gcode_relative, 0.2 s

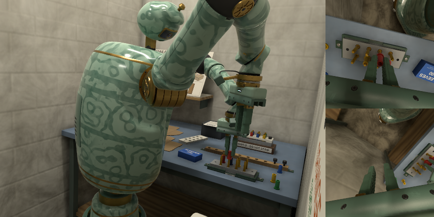R 313 -288 1030, -1 0 -100, -1 100 0, 19. L 411 -96 883, 0 0 -100, -67 74 0, 12. Base. Camera -120 -903 1203, 29 94 -18, 96 -29 7

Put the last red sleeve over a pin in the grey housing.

T2 G91 G1 X0.6 Y-0.3 Z-0.6 A0.0 B0.0 C0.0 S0.0
